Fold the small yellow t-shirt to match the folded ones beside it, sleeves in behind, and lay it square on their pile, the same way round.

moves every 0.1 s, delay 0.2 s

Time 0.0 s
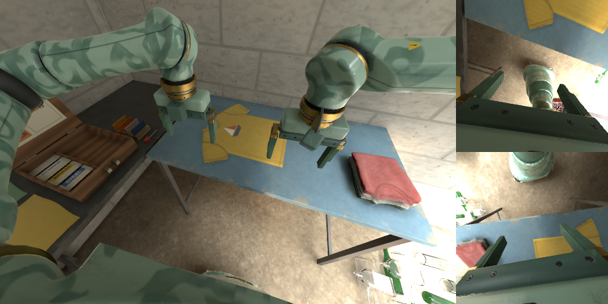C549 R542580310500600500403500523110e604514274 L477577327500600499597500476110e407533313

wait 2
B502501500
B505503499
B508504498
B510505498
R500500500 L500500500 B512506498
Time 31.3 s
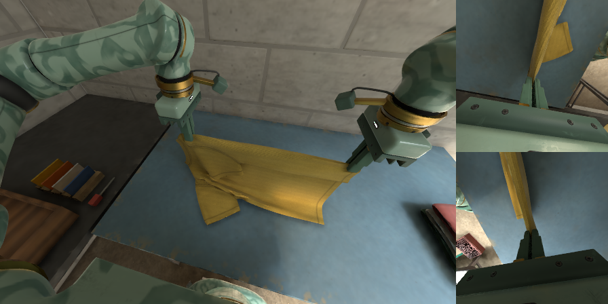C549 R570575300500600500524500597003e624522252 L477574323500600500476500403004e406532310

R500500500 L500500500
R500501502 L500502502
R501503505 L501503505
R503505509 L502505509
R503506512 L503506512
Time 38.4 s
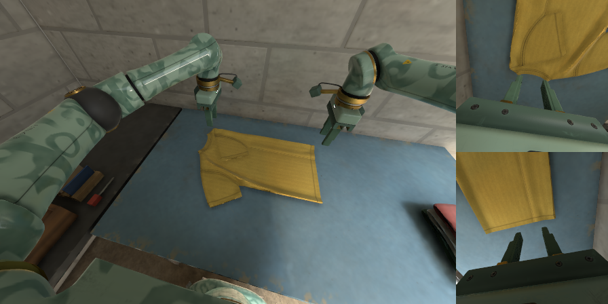C549 R580593341500600500524500597040e606531274 L487593364500600500476500403039e432549318

R497499489 L501500484
R497500486 L502500480
R497501484 L502501477
R495501482500500500497 L503501474
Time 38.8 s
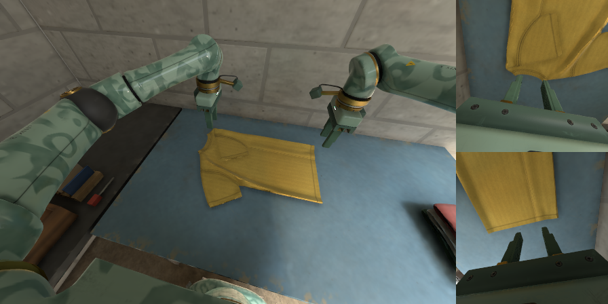C549 R579593337500600500524500597040e609530271 L488593358500600501476501403039e428549317

R495502480 L502502471
R495503479 L503503469
R494505478 L503504467
R494506477 L503505466499500500497
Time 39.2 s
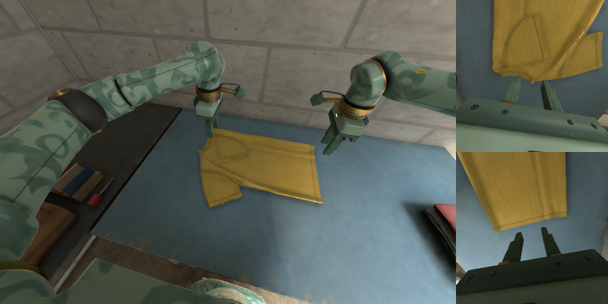C549 R577594329500600500524500597037e614531267 L489594347500600501476501403039e423549316

R495508477500500500500 L503506466
R495509478 L504507467
R495510479 L504509468
R495510481500500500497 L503510469e498508498
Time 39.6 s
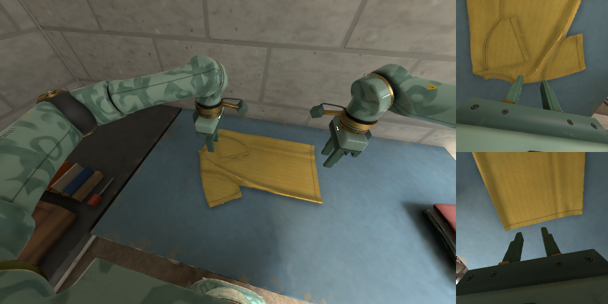C549 R575597320500600501524499597037e619533262 L490596333500600501476501403036e420550315

R495511482 L503511471e499510498
R496512483 L503511473
R496512485 L503511476
R496511487 L503512478
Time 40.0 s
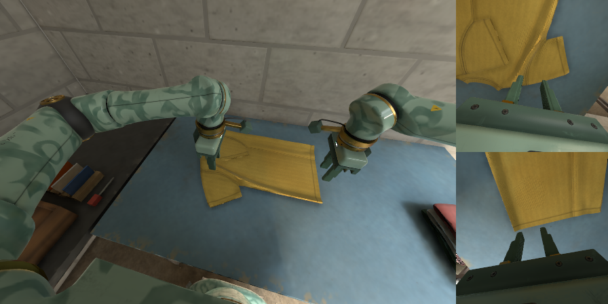C549 R572602311500600501524499597034e622535259 L492601320500600500476500403036e420553315

R497512489 L502513480
R498513490 L501512482
R498513492 L502514485
R499514494 L502517488
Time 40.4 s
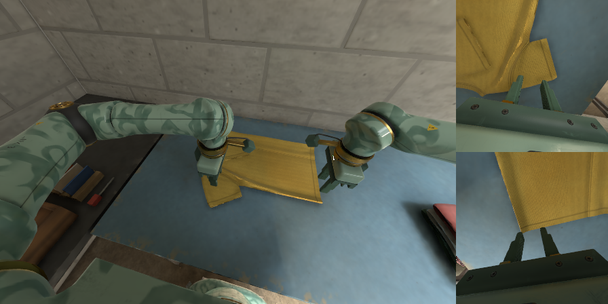C549 R571608306500600501524499597034e623538257 L493607310500600500476500403036e420556314

R499513495 L501517491
R499511495 L501515492
R499508497 L501512494
R499506498 L500508496
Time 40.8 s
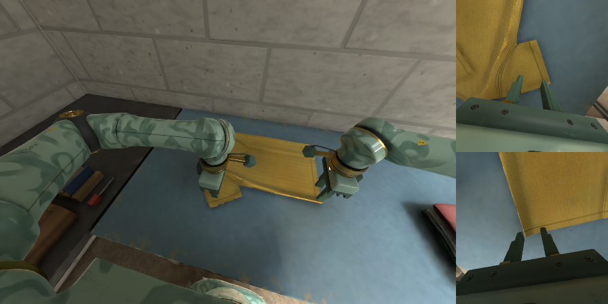C549 R570614303500600500524500597034e623542257 L494615305500600500476500403036e421562313

R500503499 L500504497
hold
hold
hold
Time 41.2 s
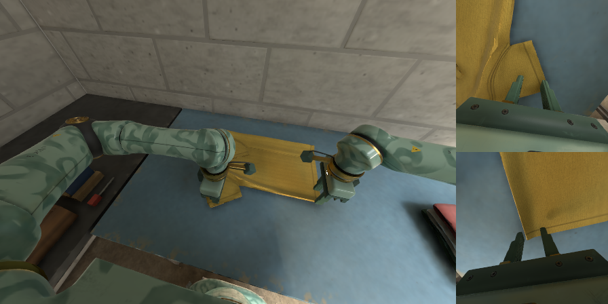C549 R570616303500600500524500597034e623543257 L494617304500600500476500403036e422563312

R499501499 L499501500
R500505500 L499503500
R500508500 L500506500
R500509500 L500507500
R500509500 L500507499
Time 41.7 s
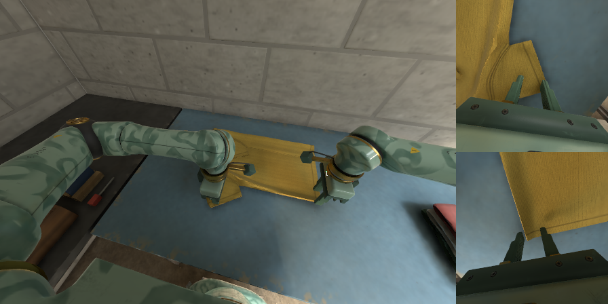C549 R570618303500600500524500597034e623544257 L494618304500600500476500403036e421565312

R500509500499501499500 L500507499
R500507500 L500506499500500500497
R500507500500500500500 L500505499
R500505500 L500504500
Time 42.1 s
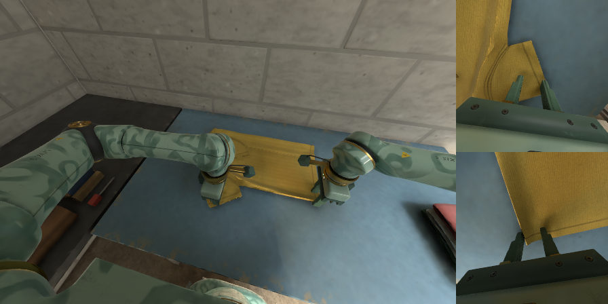C549 R570621303501600500525500597034e622545258 L494620304500600500476500403035e422566312

R500504499 L500503500
hold
R500503500
R500503500499500501493 L500502500500500500492
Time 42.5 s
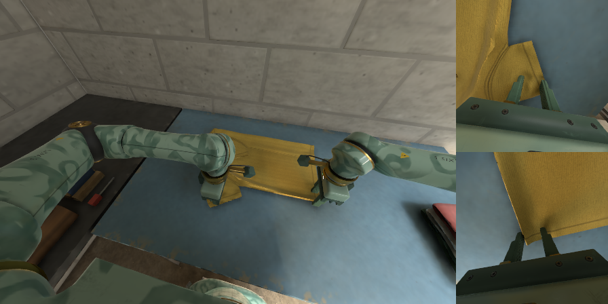C549 R570621303501600501525499597034e623545258 L494620304500600500476500403033e422566312

hold
R500502499
hold
R500503499
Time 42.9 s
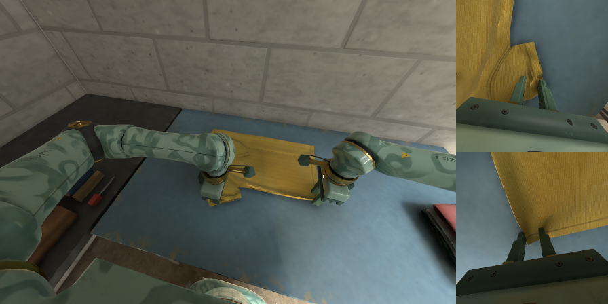C549 R570621303500600501525499597027e623545258 L494620304500600500476500403025e421565312

hold
L500503500500499500503
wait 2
L500502500500500500497
hold
